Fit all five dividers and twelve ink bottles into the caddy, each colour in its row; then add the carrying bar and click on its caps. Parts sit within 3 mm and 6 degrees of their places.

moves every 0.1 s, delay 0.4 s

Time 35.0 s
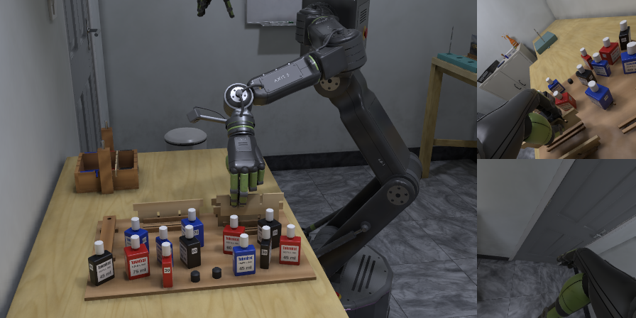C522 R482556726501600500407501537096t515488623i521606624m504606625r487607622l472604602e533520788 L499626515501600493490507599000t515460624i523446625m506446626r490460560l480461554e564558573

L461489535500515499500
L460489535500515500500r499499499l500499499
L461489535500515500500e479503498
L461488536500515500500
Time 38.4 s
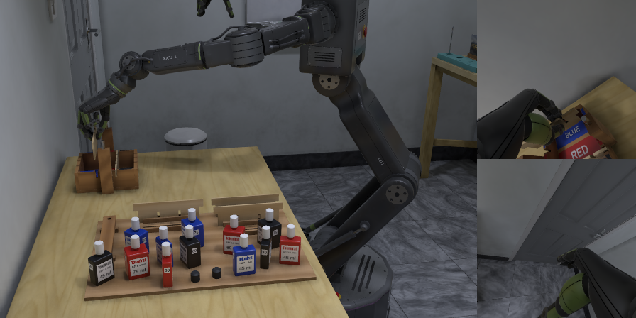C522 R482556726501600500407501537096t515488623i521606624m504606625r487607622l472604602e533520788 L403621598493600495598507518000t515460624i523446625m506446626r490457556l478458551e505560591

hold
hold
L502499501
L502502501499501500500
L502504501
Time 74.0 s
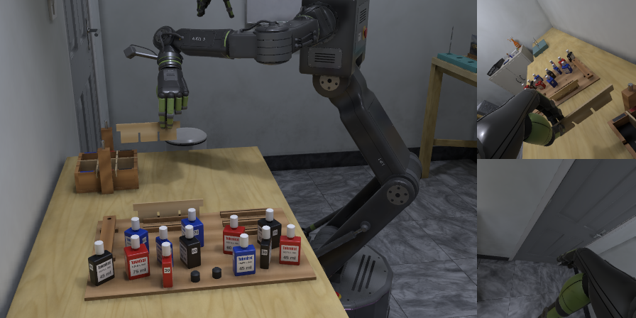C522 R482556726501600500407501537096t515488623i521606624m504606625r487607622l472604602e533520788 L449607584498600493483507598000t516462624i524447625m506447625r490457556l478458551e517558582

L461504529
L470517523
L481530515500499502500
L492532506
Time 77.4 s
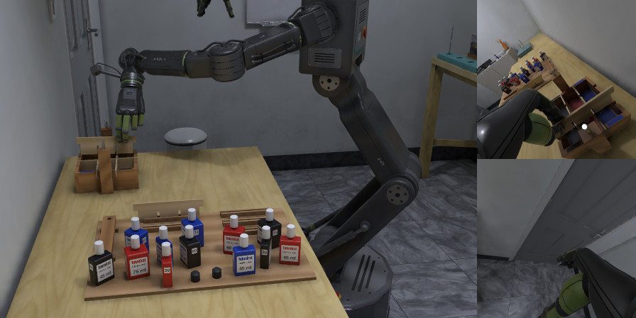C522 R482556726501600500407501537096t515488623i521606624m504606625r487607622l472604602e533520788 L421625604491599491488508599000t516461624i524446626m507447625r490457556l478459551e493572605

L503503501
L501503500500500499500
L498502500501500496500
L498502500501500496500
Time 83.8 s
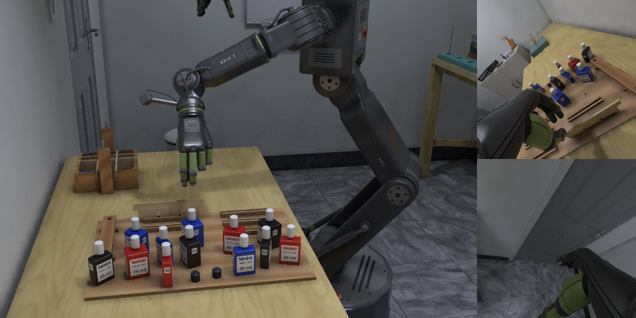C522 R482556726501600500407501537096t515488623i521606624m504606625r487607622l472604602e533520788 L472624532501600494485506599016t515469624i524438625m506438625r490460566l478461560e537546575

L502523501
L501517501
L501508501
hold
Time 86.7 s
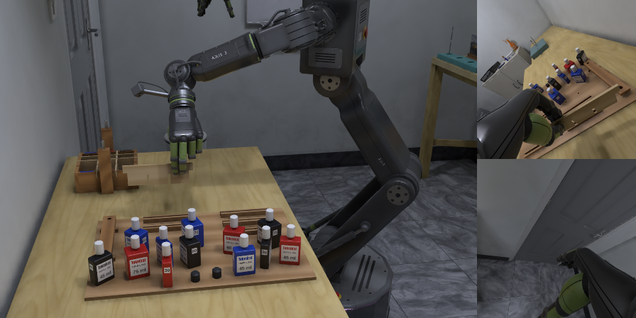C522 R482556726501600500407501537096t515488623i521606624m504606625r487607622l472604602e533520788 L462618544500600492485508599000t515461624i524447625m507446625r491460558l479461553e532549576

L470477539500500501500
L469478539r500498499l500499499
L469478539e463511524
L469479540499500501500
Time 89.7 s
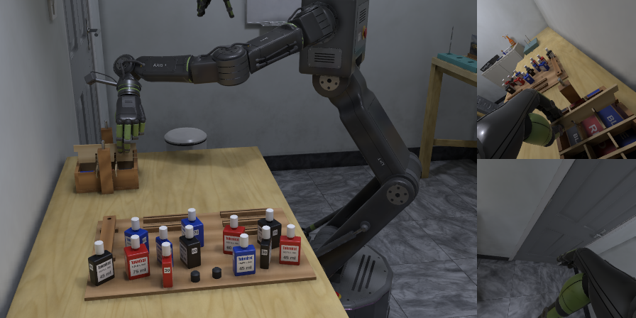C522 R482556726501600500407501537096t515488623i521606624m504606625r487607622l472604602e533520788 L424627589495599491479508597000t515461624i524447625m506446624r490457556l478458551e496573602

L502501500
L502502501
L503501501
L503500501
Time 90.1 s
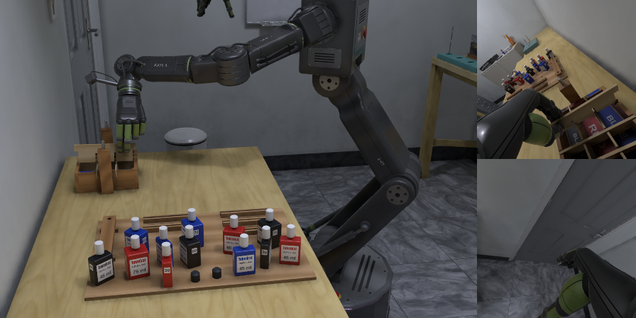C522 R482556726501600500407501537096t515488623i521606624m504606625r487607622l472604602e533520788 L424627589493599491480507598000t515461624i524447625m506446624r490457556l478458551e497573600

L503501500
L502503501
L501503500500500498500
L499502500500500495500
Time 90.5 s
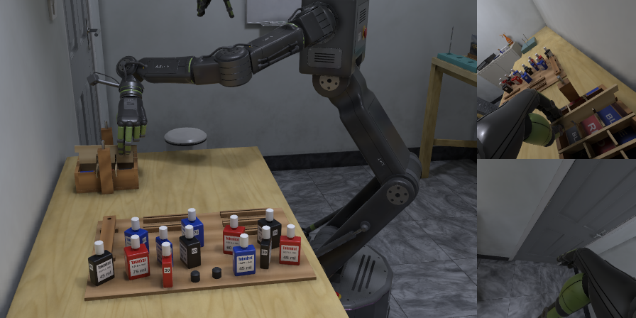C522 R482556726501600500407501537096t515488623i521606624m504606625r487607622l472604602e533520788 L424628589492599492480507598000t515461624i524447625m506446624r490457556l478458551e498574600

L499502501501500496500
L500503501
L502504501500500500500
L502504501e498499502
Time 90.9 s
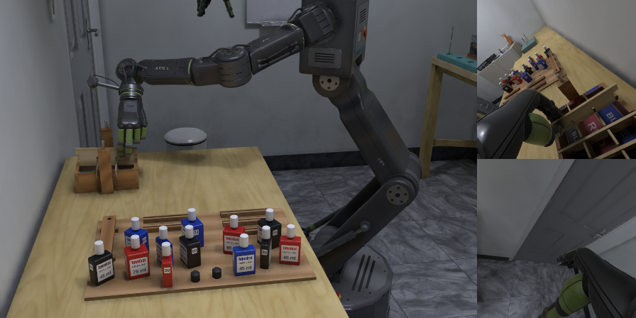C522 R482556726501600500407501537096t515488623i521606624m504606625r487607622l472604602e533520788 L424630589496600492480507598000t515461624i524447625m506446624r490457556l478458551e496575602

L501503499
L501501497
hold
hold
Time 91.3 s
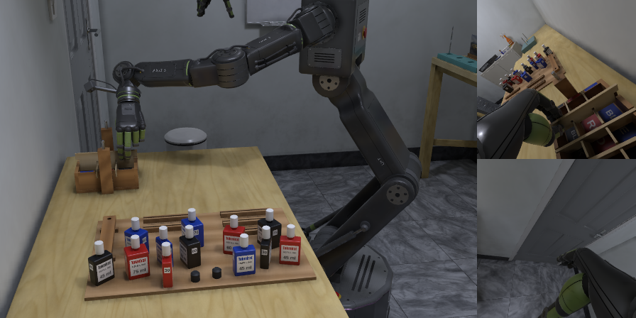C522 R482556726501600500407501537096t515488623i521606624m504606625r487607622l472604602e533520788 L424632589498600493480507598000t515461624i524447625m506446624r490457556l478458551e496575603

hold
L502499500
L502500500500501500500
L502501500
L502502500
L501503500
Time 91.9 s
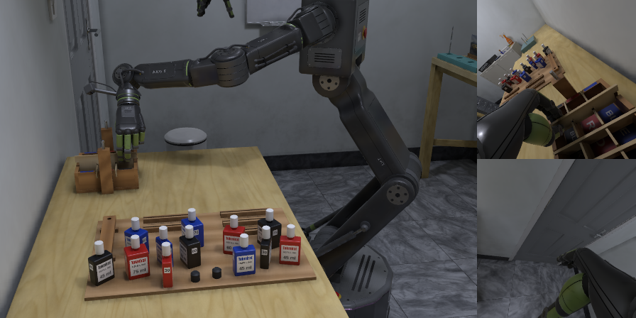C522 R482556726501600500407501537096t515488623i521606624m504606625r487607622l472604602e533520788 L424633588497600493480507598000t515461624i524447625m506446624r490457556l478458551e495575603

L501504501
L501504501
L502504500
L502504500
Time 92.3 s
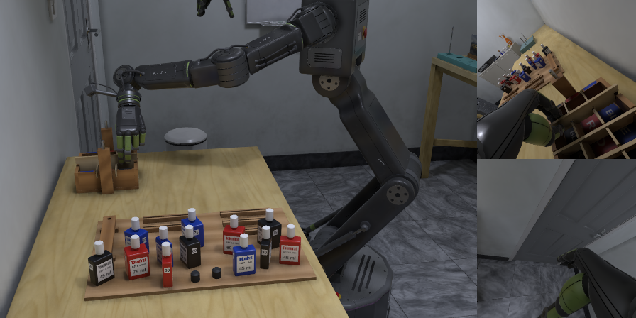C522 R482556726501600500407501537096t515488623i521606624m504606625r487607622l472604602e533520788 L424634588498600493481507598000t515461624i524447625m506446624r490457556l478458551e496575603

L501504501
L501504501
L502504500
L502503500
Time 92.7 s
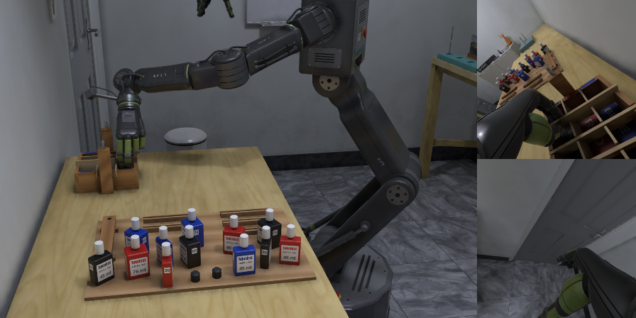C522 R482556726501600500407501537096t515488623i521606624m504606625r487607622l472604602e533520788 L424637588498600493481507598000t515461624i524447625m506446624r490457556l478458551e495576604

L501503501
L501502501
hold
L501498500
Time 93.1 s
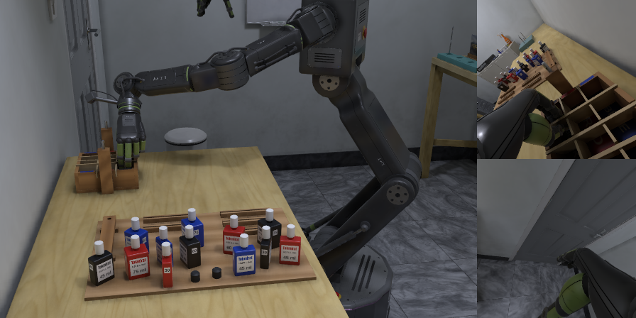C522 R482556726501600500407501537096t515488623i521606624m504606625r487607622l472604602e533520788 L424640588498600493481507598000t515461624i524447625m506446624r490457556l478458551e495577604

hold
hold
hold
hold
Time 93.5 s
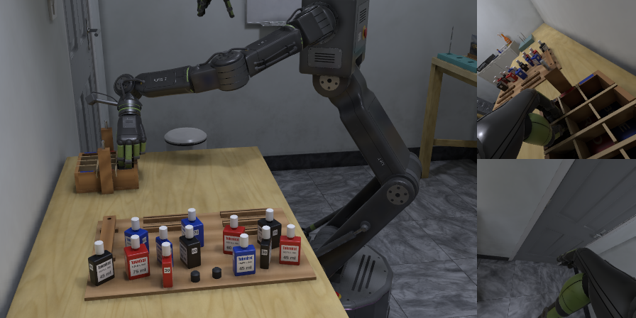C522 R482556726501600500407501537096t515488623i521606624m504606625r487607622l472604602e533520788 L424641588497600493481507598000t515461624i524447625m506446624r490457556l478458551e495578605

hold
L502499501t500495498i500502499m500502499
Lt499500500i500501500m500501500
Lt500502500i500498500m500498500
Lt500504500i500496500m500496500
Lt500504500i500495500m500495500
Lm500497500
Li500496500m500498500r500502504l501502502
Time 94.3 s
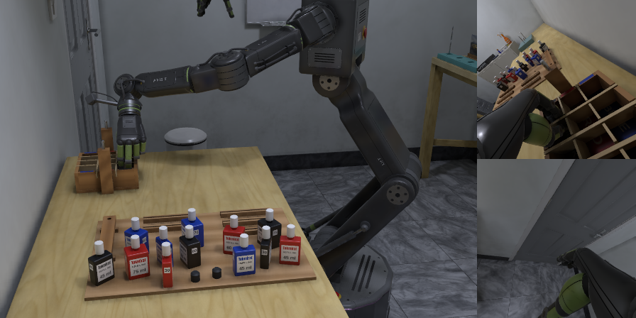C522 R482556726501600500407501537096t515488623i521606624m504606625r487607622l472604602e533520788 L424641588497600493481507598001t515462624i524446626m506446624r490457556l478458551e495578604

Lm500498501r500501503l500501503
L501490501t500501500r500502507l500501504
L501476500r500500504l500501503
L502462500r500501503l501502504
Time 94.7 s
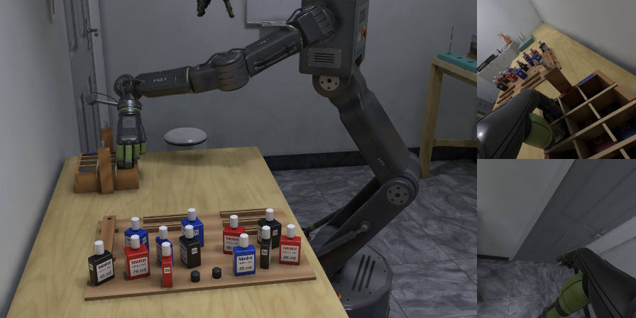C522 R482556726501600500407501537096t515488623i521606624m504606625r487607622l472604602e533520788 L424641588498600493481507598010t515466624i524441625m506441624r490457556l478458551e495578604

L502452500r500500502l501502503
L502447501r500500502l501501504
L502446501r500500502l500500502
L501452501r500500502
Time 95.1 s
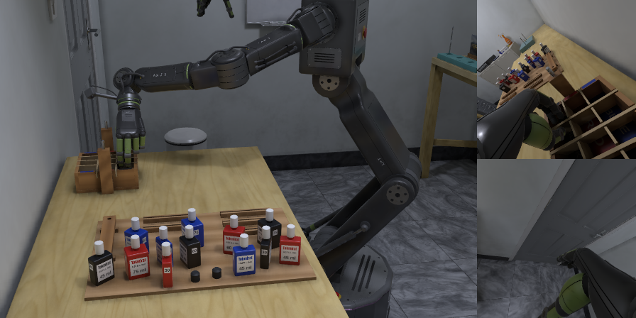C522 R482556726501600500407501537096t515488623i521606624m504606625r487607622l472604602e533520788 L424634588497600493481507598013t515467624i524439625m506440625r490459562l478460555e496576603

L501464501
L502478501r500501501l500500501
L502490500
hold
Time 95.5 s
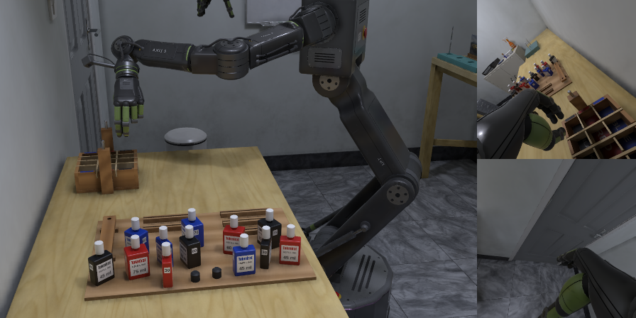C522 R482556726501600500407501537096t515488623i521606624m504606625r487607622l472604602e533520788 L424612588497600493481507598013t515467624i524439625m506439625r490459565l479461559e496569600

hold
hold
hold
hold
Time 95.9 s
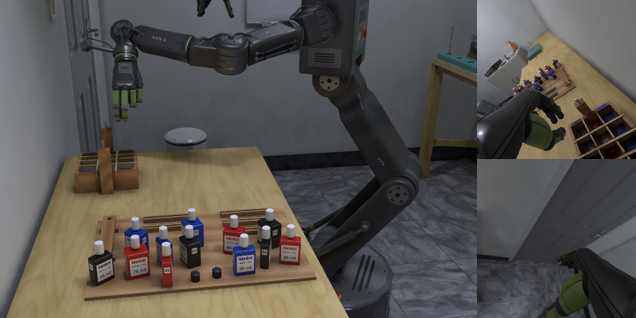C522 R482556726501600500407501537096t515488623i521606624m504606625r487607622l472604602e533520788 L424604588497600493481507598013t515467624i524439625m506439625r490460566l478461560e496566600

L501499502
hold
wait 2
B499502500
B495508500
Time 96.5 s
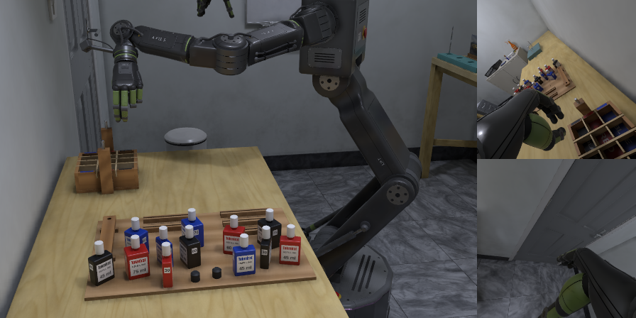C522 R482556726501600500407501537096t515488623i521606624m504606625r487607622l472604602e533520788 L424604588498600493481507598013t515467624i524439625m506439625r490460566l478461560e495566600

B489517500
B484527500
B479535501
B475541501
B472546501
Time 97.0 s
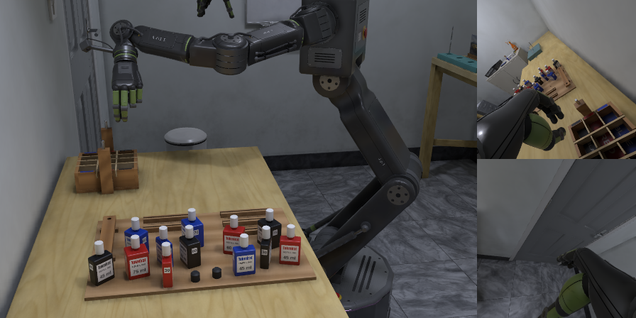C522 R482556723501600499407501537096t515488623i521606624m504606625r487607622l472604602e534520783 L424604586498600492481507598013t515467624i524439625m506439625r490460566l478461560e496566596

B470551501
B468553501
B467554500
B467553500
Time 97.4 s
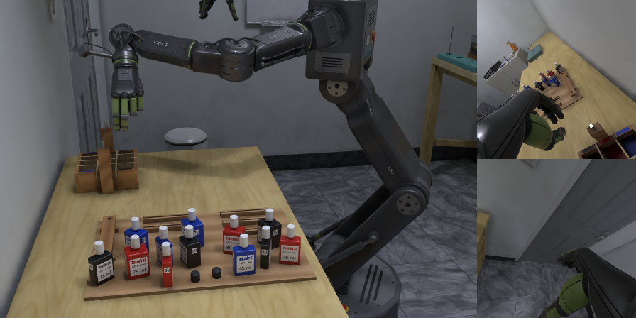C522 R486556701501600500407501536096t515488623i521606624m504606625r487607622l472604602e537520763 L429604563497600493481507598013t515467624i524439625m506439625r490460566l478461560e500566576

B469551501
B472547501
B475542501
B478535501
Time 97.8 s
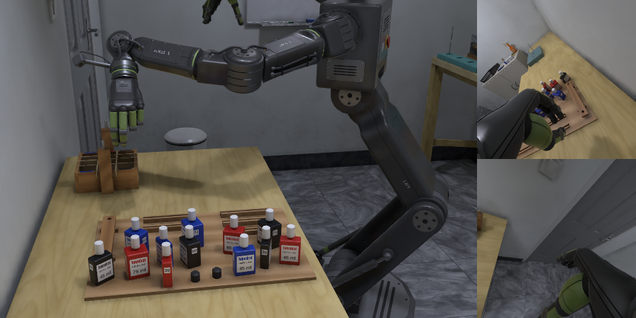C522 R490556677501600500407501536096t515488623i521606624m504606625r487607622l472604602e541520743 L432605540498600493481507598013t515467624i524439625m506439625r490460566l478461560e503566556

B483528500
B489520500
B494510500
hold
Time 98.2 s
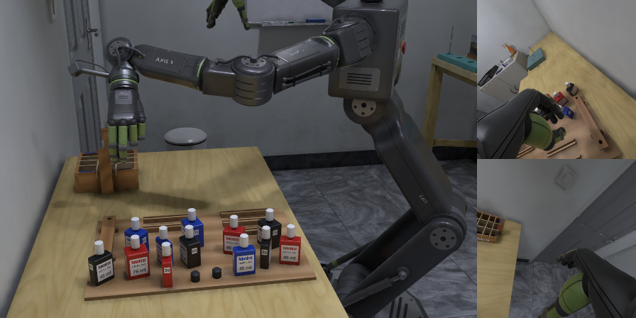C522 R494556652501600500407501536096t515488623i521606624m504606625r487607622l472604602e545520715 L437605514498600493481507598013t515467624i524439625m506439625r490460566l478461560e508566527

hold
hold
hold
hold
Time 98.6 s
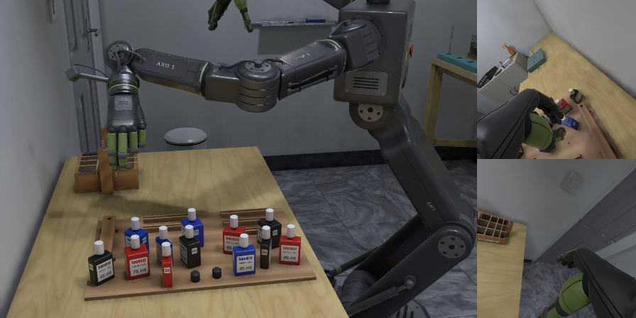C522 R495556645501600500407501536096t515488623i521606624m504606625r487607622l472604602e547520709 L438605508498600493481506598013t515467624i524439625m506439625r490460566l478461560e509566521

hold
hold
hold
hold
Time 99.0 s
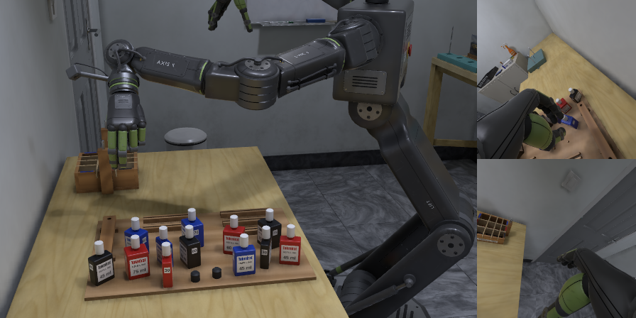C522 R495556646501600500407501536096t515488623i521606624m504606625r487607622l472604602e546520708 L438604508498600493481507598013t515467624i524439625m506439625r490460566l478461560e510566521

hold
L515501495501498500500t500506500i500495500m500494500
L530504490503495500500
L542505486504492501500
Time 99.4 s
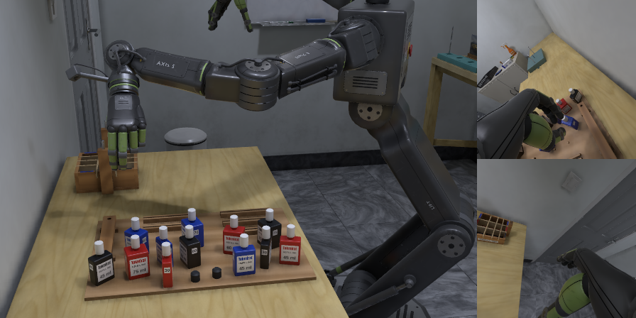C522 R495556646501600500407501536096t515488623i521606624m504606625r487607622l472604602e546520708 L438604508498600493481507598013t515467624i524439625m506439625r490460566l478461560e510566521

L549506484505491501500
L552507484506491501500
L552507484506491501500
L552507484506491501500
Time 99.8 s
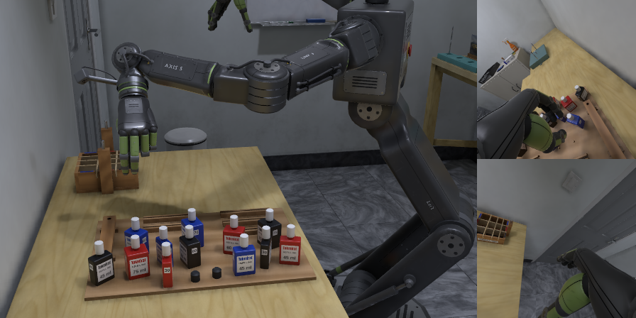C522 R495556646501600500407501536096t515488623i521606624m504606625r487607622l472604602e546520708 L446606506498600495476504597022t515472624i524435625m506434625r490460566l478461560e514566516

L552507484506491500500
L552507484506491501500e542468487
L552507484505490501500e543470491
L552508484505490501500
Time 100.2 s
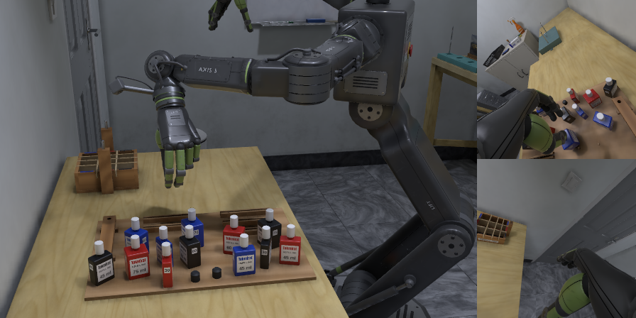C522 R495556646501600500407501536096t515488623i521606624m504606625r487607622l472604602e546520708 L468610498495600502463496593024t515473624i524434625m506434625r490460566l478461560e532558502

L552508483505491501500
L550507484506491502500
L546508485505491502500
L533514490503493502500
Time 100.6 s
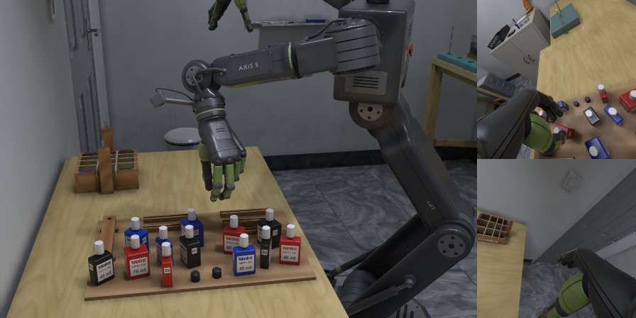C522 R495556646501600500407501536096t515488623i521606624m504606625r487607622l472604602e546520709 L491614492493599509450489586024t515473624i524434625m506434625r490460566l478461560e552543496

L518518495502496501500
L507512498501498500500
hold
L500499501
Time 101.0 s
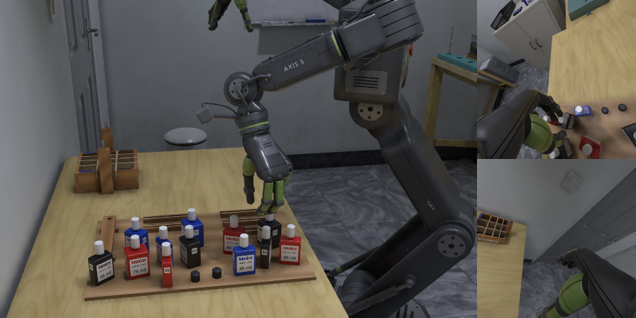C522 R495556646501600500407501536096t515488623i521606624m504606625r487607622l472604602e546520709 L511618485488598515439481577024t515473624i524434625m506433625r490460566l478461560e569532497

hold
L501500501
L500508500
L500517500500499500500
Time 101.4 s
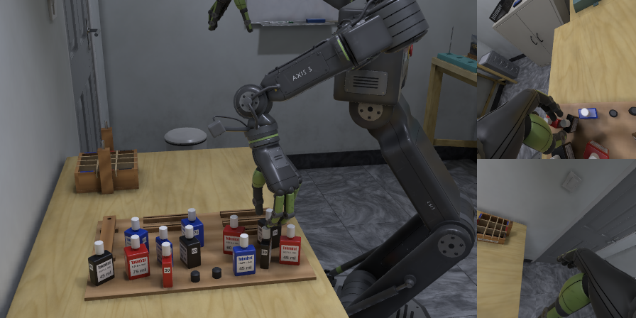C522 R495556646501600500407501536096t515488623i521606624m504606625r487607622l472604602e546520708 L514623484487598516437479575024t515473624i524434625m506433625r490460566l478461560e571532497

L500520500
L501517500
L501509501
L501502501
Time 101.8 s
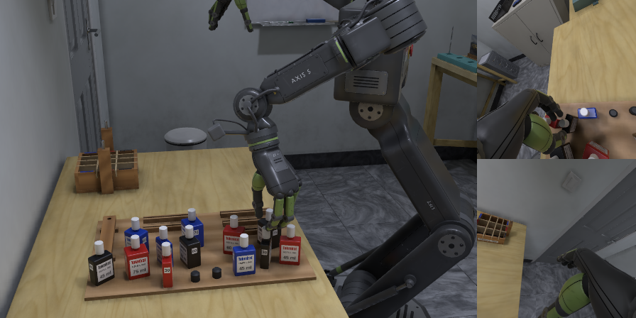C522 R495556646501600500407501536096t515488623i521606624m504606625r487607622l472604602e546520709 L514625484487598516437479575024t515473624i524434625m506433625r490460566l478461560e570533496

hold
Li500499500
Lt501500500
L501499501t501495499i499502499m500503499r500500499l501500499
